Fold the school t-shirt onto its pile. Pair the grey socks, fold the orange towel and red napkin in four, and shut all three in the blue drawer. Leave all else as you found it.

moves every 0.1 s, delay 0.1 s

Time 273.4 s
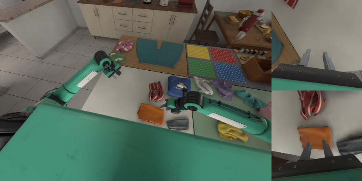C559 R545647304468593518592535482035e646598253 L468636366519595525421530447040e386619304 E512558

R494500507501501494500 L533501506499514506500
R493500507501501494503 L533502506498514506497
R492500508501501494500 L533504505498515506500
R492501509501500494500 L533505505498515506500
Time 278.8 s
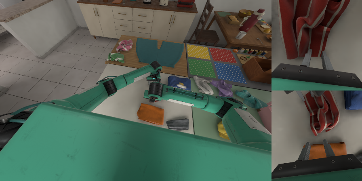C559 R527655325505597525598500479041e614609288 L535676373500600500400500498031e455617324 E512558

L499502499
L499502499500500500497
L499502499499500500493
hold
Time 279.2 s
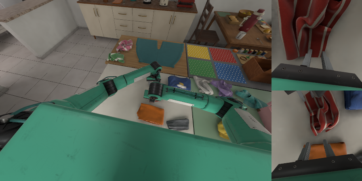C559 R527655325505597525598500479041e614609288 L535676373500600500400500498024e455617324 E512558

hold
hold
L498502499500500501497
hold
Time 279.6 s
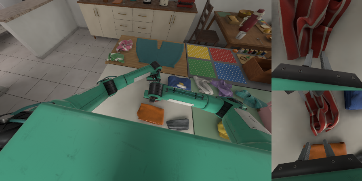C559 R527655325505597525598500479041e614609288 L535676373501600499400501498021e455617324 E512558

hold
hold
L498502499500500500495
hold
hold
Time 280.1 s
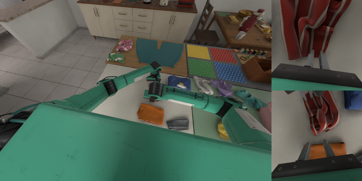C559 R527655325505597525598500479041e614609288 L535676373501600499400501498016e455617324 E512558

hold
L498502499500500501495
hold
hold
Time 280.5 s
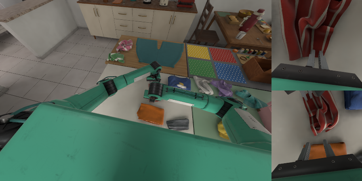C559 R527655325505597525598500479041e614609288 L535676373501600500400501498012e455617324 E512558

hold
L498502499500500501494
L498502499500500501494
L498502499500500501495
hold
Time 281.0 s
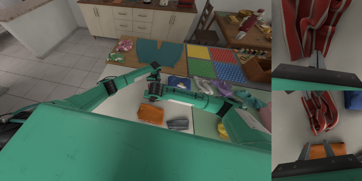C559 R527655325505597525598500479041e614609288 L535676373500600500400500498002e455617325 E512558

hold
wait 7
L499497499500498500510
L498495499500496500514
L498491499501493500500
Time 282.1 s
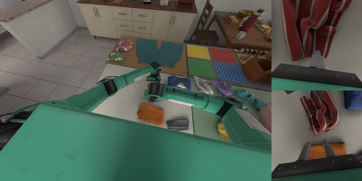C559 R527655325505597525598500479041e613609288 L535675373500600499400500496014e455617324 E512558

L499487499501490500508
L499488498500487500500
L498492498500484500506
L497494497500483500500
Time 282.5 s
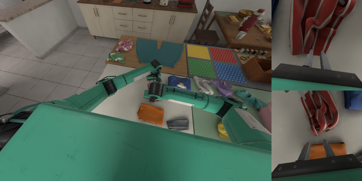C559 R527655325505597525598500479041e614609288 L534671372500600500402500479028e454617324 E512558

L496494496500483500505
L495495494500483500500
L494497494500483500504
L494497494500483501500e496502499
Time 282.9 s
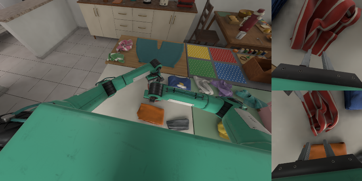C559 R527655325505597525598500479041e614609288 L533669371500600500410500457033e453619323 E512558

L495497494500483500500e494498502
L495497495500483500500e495499501
L495498495500483500503e496500501
L497499496500483500500e498501501
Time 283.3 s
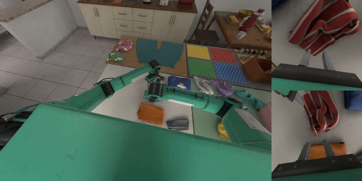C559 R527655325505597525598500479041e614609288 L531669369500600500424500435037e450620323 E512558

L498499497500484500500e498498502
L499499497500484500500e498496504
L499499499500483500500
L499502499500483500500
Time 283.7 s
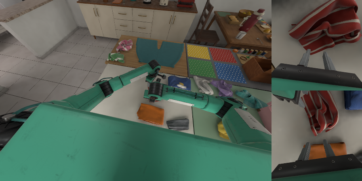C559 R527655325505597525598500479041e614609288 L530668368499600501446500416040e448619323 E512558

L500503499500483500500
L500504499500483499500
L499505499500483499500
L499507499500483500500
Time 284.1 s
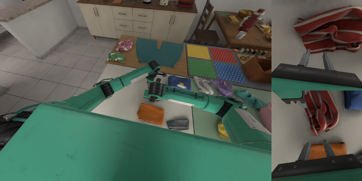C559 R527655325505597525598500479041e614609288 L530670368500600500467500406040e449621322 E512558

L500507499500484500500
L499506499500486500500
L499505499500488500500
L500504499500491500500
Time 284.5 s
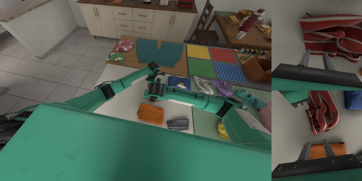C559 R527655325505597525598500479041e614609288 L530673368500600500493500400040e451624319 E512558

L500502500500494500500
L499500500500497500500
L499500499
hold
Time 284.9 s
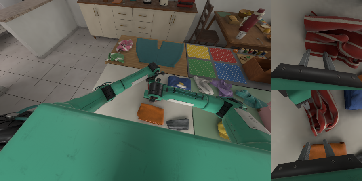C559 R527655325505597525598500479041e614609288 L530675368500600500501500400040e451624318 E512558

hold
hold
L499500499
L499502499
L499503499
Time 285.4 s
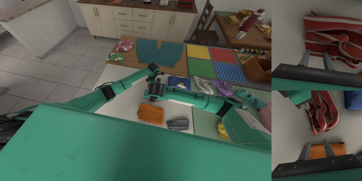C559 R527655325505597525598500479041e614609288 L530675368500600500501500400040e451625318 E512558

L500502499
L500502499
L499503499
hold
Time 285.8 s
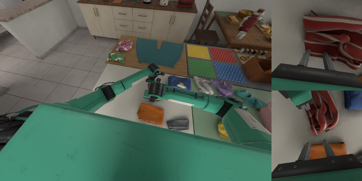C559 R527655325505597525598500479041e614609288 L530676368500600500501500400040e452625318 E512558

L499503499500499500494
hold
L499503499500500500500
L499502499
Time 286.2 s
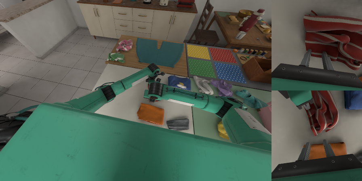C558 R527655325505597525598500479041e614609288 L530676368500600500501500400034e452625318 E512558

L499502499500500500495
hold
L499503499500500500495
hold
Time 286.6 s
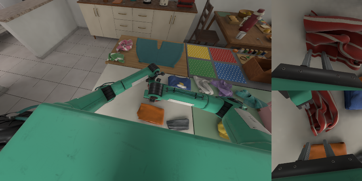C559 R527655325505597525598500479041e614609288 L530676368500600500501500400025e452625318 E512558

L499502499500500500495
hold
L499503499500500500495
hold
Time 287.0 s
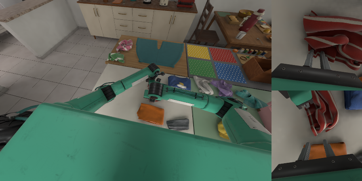C559 R527655325505597525598500479041e614609288 L530676368500600500501500400016e452625318 E512558

L499502499500500500495
hold
L499502499500500500494
L498503499500500500494
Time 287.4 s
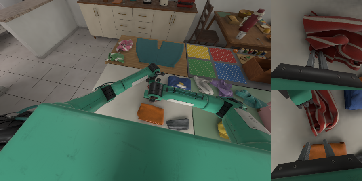C559 R527655325505597525598500479041e614609288 L530676368500600500501500400003e452625318 E512558

hold
hold
L499502499
hold
L498503499
hold
hold
hold
hold
hold
hold
hold
hold
L499502499
hold
L498503499
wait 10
L499502499
hold
L498503499
hold
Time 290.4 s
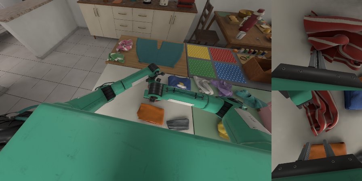C559 R527655325505597525598500479041e614609288 L530676368500600500501500400003e452625318 E512558

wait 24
R499499499 L498498499
R499498498501499499500 L498494499501500501500
R498497497 L499487499501500501495
R498496496501498500500 L499481499501501501500
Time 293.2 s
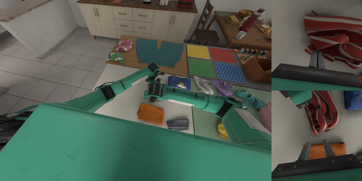C559 R527654324506596526598499480041e613609288 L530674368499600501501501400002e451624318 E512558

R498495496501497501500 L498476499502501501500
R498495496502497501500 L497473499503500501500
R497494496502496501500 L496472500503500501500
R497494497502495501500 L495472500502500502500
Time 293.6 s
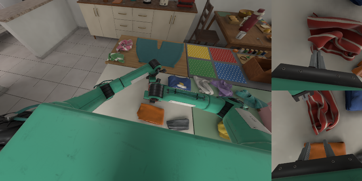C559 R526652323503596529599501485041e614608288 L529662368498600505500505400001e450622321 E512558

R497494499502495501500 L495471501502500503500e497486512
R498494500502495501503 L494472501503500503500e494482515
R497493500503495501500 L491473501503500503500e493484513
R497492500503495502500 L490473501503500503500e494487510
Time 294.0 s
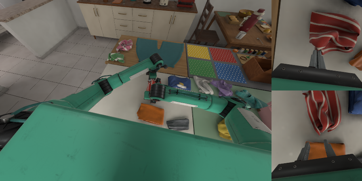C559 R525650323499595531600503492044e616607287 L527652368494599508500508400001e448617325 E512558

R496492500503494502500 L487473502504500503500e491484512
R496492500504494502500 L486474502504500503500e488481514
R496493501504494502500 L485476503503500503500e489482513
R496493501504493503503 L484476503503499503500e489482512
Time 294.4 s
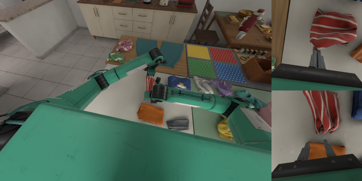C559 R524647323493593537600507502044e618605287 L521639370489598514500515401001e442609332 E512558

R495492501504493503500 L483476504504499504500e489482511
R495492500504494502500 L482477503504499504500e488482511
R495493501505493502500 L481478503504500504500e487482510
R495493501505493503500 L481477504504500504500e487481509
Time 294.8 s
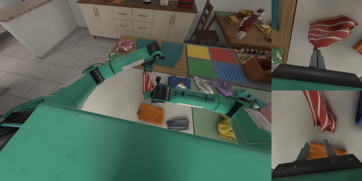C559 R521644324485590542599510514047e621603286 L513629372483596520500521402001e436601336 E512558

R495493501504493503500 L481478504504499504500e489480509
R495493501505493503503 L481478503504499504500e485478509
R494493501505493503500 L480478503503499504500e484473510
R494493500505493502500 L479478504503499504500e484470510
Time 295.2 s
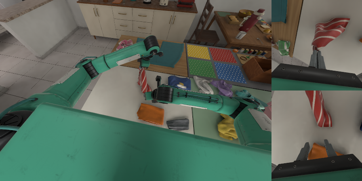C559 R519641325476586546596514525047e623602284 L504620374477594526499526404001e429591340 E512558

R494494501505493502500 L480479504504499504500e484471508
R493494501506493503504 L480478503504499504500e485470507
R493494501506492503500 L480478503504499504500e485469506
R493495502506492502500 L480478503504499504500e485471504
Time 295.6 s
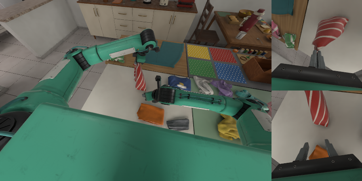C559 R517638326467581549592514537051e626601283 L496610376471590531499532405001e422577344 E512558

R492495503506492503500 L480479503504499505500e487471503
R491495504506492503500 L479479503504498505500e487471502
R490495505507492503500 L479479502504498504500e487471501
R489494506507492503504 L478479502504499504500e485473499
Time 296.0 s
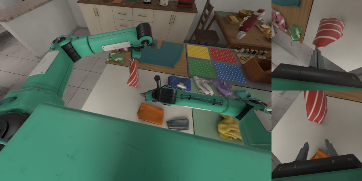C559 R513636328458574552586514549051e627600282 L487601378464586536499538408001e415564344 E512558

R489494507507492502500 L478480502504499505500e486475498
R489495507508493502500 L478480502504498505500e487474498
R488496507508493503500 L477481502504498504500e486476496
R488495508508492503500 L477481502504498504500e486477495
